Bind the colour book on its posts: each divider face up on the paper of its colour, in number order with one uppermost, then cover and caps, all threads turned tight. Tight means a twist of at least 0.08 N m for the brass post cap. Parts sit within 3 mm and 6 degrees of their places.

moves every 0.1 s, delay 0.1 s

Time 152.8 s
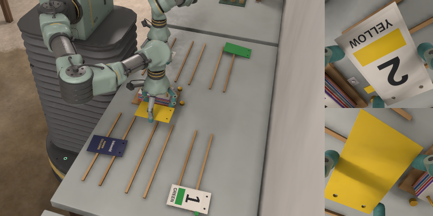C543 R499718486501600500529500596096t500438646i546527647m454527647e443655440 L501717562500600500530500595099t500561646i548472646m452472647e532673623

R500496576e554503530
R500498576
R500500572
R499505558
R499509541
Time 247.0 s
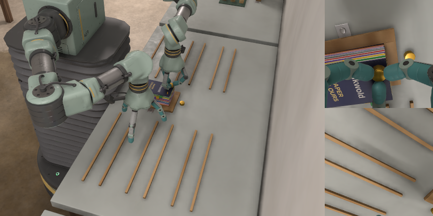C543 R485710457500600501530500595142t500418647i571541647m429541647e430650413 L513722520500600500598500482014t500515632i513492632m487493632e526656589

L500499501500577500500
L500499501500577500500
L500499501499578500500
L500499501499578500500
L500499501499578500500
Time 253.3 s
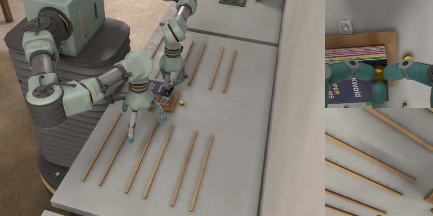C543 R485710457500600501530500595142t500418647i571541647m429541647e430650413 L513722520500600500599500512014t500515632i513493633m487493633e526657589

L499499501500567501500
L499499501500572501500
L499499501500574501500t500494497i492505495m508505495
L499499501499574500500i491505494m509505494
L499499501499574500500t500493496i490506493m510506493
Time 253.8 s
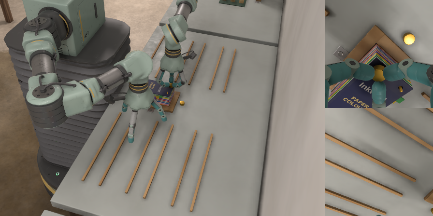C543 R485710457500600501530500595142t500418647i571541647m429541647e430650413 L513722520500600500577501436014t500515632i513493633m487493633e526651588

L499499501499574500500
L499499501500574500500
L499499501500575500500
L499499501500575500500
L499499501500575500500
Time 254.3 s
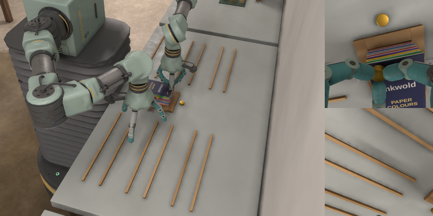C543 R485710457500600501530500595142t500418647i571541647m429541647e430650413 L513722520500600500489500401014t500515632i513493633m487493633e525645587

L499499501500574500500
L500499501500574500500
L500499501499574500500
L500499501499574500500
L500499501499574500500
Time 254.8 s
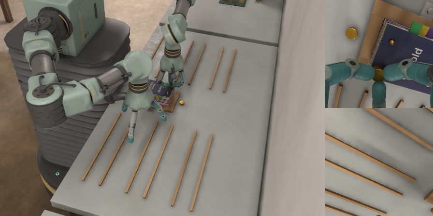C543 R485710457500600501530500595142t500418647i571541647m429541647e430650413 L513722520500600501411500455014t500515632i513493633m487493633e524639585

L500499501500572500500
L500499501500568500500
L500499501500562500500t500494496i492505494m509504494
L500499501500556500500t500493496i492506494m511504494
L499499501500550500500t500494496i493507494m511502494
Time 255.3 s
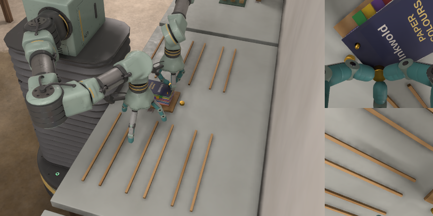C543 R485710457500600501530500595142t500418647i571541647m429541647e430650413 L513722520500600500411500546014t500515633i512492633m486494633e523636584

L499499501500546500500t500493495m512502493
L500499501500536500500i493509493m513501493
L500499501500524500500i493510493
Lt500492495i494511493
hold
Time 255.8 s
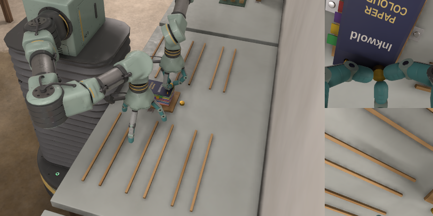C543 R485710457500600501530500595142t500418647i571541647m429541647e430650413 L513722520500600500451500587014t500515633i511490633m486494633e522634583

hold
Li494512493m512501493
Lt500491494i493513492m514502492
Lt500490494i492514491
L499499501499501500500t500490493m515502491
L499499501499507500500
L499499501500513500500i492514490
L499499501500513500500
